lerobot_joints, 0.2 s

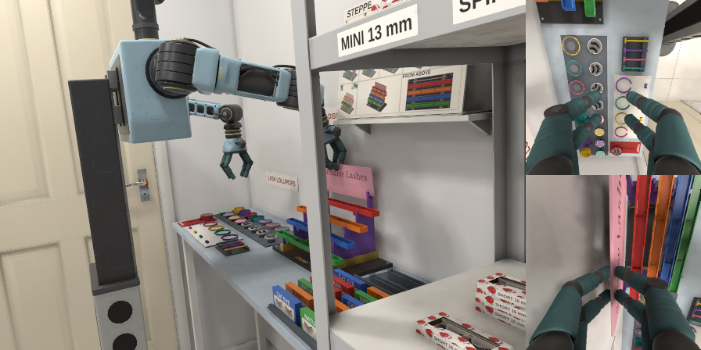R joints 76 9 -84 69 -120 80 60, 587 -11 272, 30 -3 -95, -95 -1 -30, 0, tips 19 -7 131, 19 8 131, -19 8 130, -19 -7 131. L joints 75 78 -94 126 -104 77 -130, 369 295 245, 1 0 -100, -100 -1 -1, 32, tips 19 24 131, 19 -24 132, -19 -25 132, -19 24 131. Torso joints 900. Base. Camera -145 -1118 451, 39 91 -14, 91 -41 -9
{"right_j1.pos": 75.8, "right_j2.pos": 9.4, "right_j3.pos": -84.2, "right_j4.pos": 68.9, "right_j5.pos": -120.4, "right_j6.pos": 80.4, "right_j7.pos": 60.4, "right_grip.pos": 0, "right_thumb_x.pos": 18.7, "right_thumb_y.pos": -7.0, "right_thumb_z.pos": 131.0, "right_index_x.pos": 18.6, "right_index_y.pos": 8.5, "right_index_z.pos": 131.1, "right_middle_x.pos": -18.6, "right_middle_y.pos": 8.3, "right_middle_z.pos": 130.1, "right_ring_x.pos": -18.6, "right_ring_y.pos": -7.3, "right_ring_z.pos": 130.6, "left_j1.pos": 75.2, "left_j2.pos": 78.2, "left_j3.pos": -93.9, "left_j4.pos": 125.9, "left_j5.pos": -103.9, "left_j6.pos": 76.6, "left_j7.pos": -130.3, "left_grip.pos": 29, "left_thumb_x.pos": 18.6, "left_thumb_y.pos": 24.2, "left_thumb_z.pos": 130.8, "left_index_x.pos": 18.6, "left_index_y.pos": -23.8, "left_index_z.pos": 131.5, "left_middle_x.pos": -18.6, "left_middle_y.pos": -24.5, "left_middle_z.pos": 131.6, "left_ring_x.pos": -18.6, "left_ring_y.pos": 24.0, "left_ring_z.pos": 131.3, "t1.pos": 900.4, "forward.pos": 0.0, "left.pos": 0.0, "turn_left.pos": 0.0}

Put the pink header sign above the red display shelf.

{"right_j1.pos": 75.0, "right_j2.pos": 10.3, "right_j3.pos": -85.2, "right_j4.pos": 70.7, "right_j5.pos": -123.0, "right_j6.pos": 78.4, "right_j7.pos": 62.3, "right_grip.pos": 0, "right_thumb_x.pos": 18.7, "right_thumb_y.pos": 0.6, "right_thumb_z.pos": 127.3, "right_index_x.pos": 18.6, "right_index_y.pos": -7.2, "right_index_z.pos": 123.3, "right_middle_x.pos": -18.6, "right_middle_y.pos": -3.7, "right_middle_z.pos": 124.3, "right_ring_x.pos": -18.6, "right_ring_y.pos": 2.4, "right_ring_z.pos": 126.3, "left_j1.pos": 75.2, "left_j2.pos": 78.2, "left_j3.pos": -93.9, "left_j4.pos": 125.8, "left_j5.pos": -103.9, "left_j6.pos": 76.6, "left_j7.pos": -130.3, "left_grip.pos": 28, "left_thumb_x.pos": 18.5, "left_thumb_y.pos": 24.3, "left_thumb_z.pos": 130.7, "left_index_x.pos": 18.6, "left_index_y.pos": -23.7, "left_index_z.pos": 131.6, "left_middle_x.pos": -18.6, "left_middle_y.pos": -24.4, "left_middle_z.pos": 131.6, "left_ring_x.pos": -18.6, "left_ring_y.pos": 23.9, "left_ring_z.pos": 131.3, "t1.pos": 900.4, "forward.pos": 0.1, "left.pos": 0.0, "turn_left.pos": 0.0}
